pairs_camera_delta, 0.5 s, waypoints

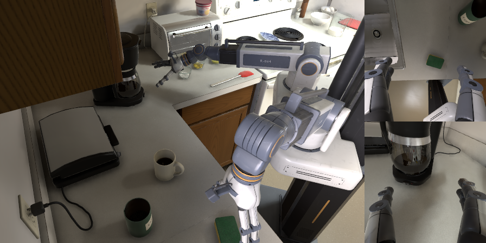R -128 -240 1334, -89 39 25, -17 -78 61, 126, tips 0 -76 146, 12 74 147, -12 74 146. L 111 216 599, -9 78 62, -38 -60 70, 126, tips 0 75 145, 12 -74 147, -12 -74 147. Camera 825, 2 -74 -68

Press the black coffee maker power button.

R: position x=+2 y=-5 z=-5 rotation rx=+0.0 ry=+0.0 rz=+0.0 thumb thumb_x=+0 thumb_y=+0 thumb_z=+0 index index_x=+0 index_y=+0 index_z=+0 middle middle_x=+0 middle_y=+0 middle_z=+0 | L: position x=+0 y=+0 z=+0
